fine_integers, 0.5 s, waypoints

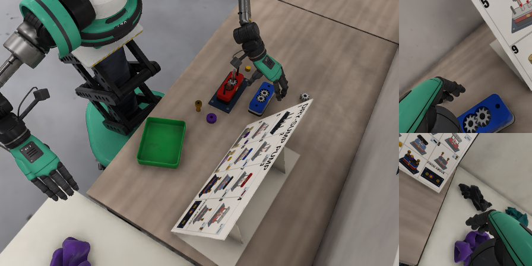R 462 -480 208, 0 0 -100, 100 0 0, 96, tips 15 -12 123, 21 106 124, 4 106 125, -13 107 122, -28 104 102. L 637 190 69, 1 0 -100, -98 -20 -1, 96, tips 15 12 123, 21 -105 124, 4 -107 125, -12 -103 122, -28 -101 104. Base. Camera 953 -508 997, -34 39 -86, 74 67 1
46163,-47980,20774,-22202,-22211,13,9600,1497,-1206,12306,2110,10566,12424,396,10633,12532,-1253,10668,12163,-2814,10436,10223,63663,19007,6935,-24346,19778,-60,9600,1546,1219,12297,2097,-10534,12434,417,-10666,12550,-1225,-10314,12206,-2780,-10050,10434,0,0,0

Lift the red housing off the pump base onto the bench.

46158,-47979,20776,-22203,-22213,11,9600,1492,-1200,12307,2112,10562,12425,393,10631,12533,-1256,10666,12164,-2816,10434,10224,61862,18226,12182,-24347,19776,-60,8006,1514,-11,12403,2085,-9356,12579,422,-9354,12548,-1235,-9440,12193,-2798,-9725,10603,1,-1,0
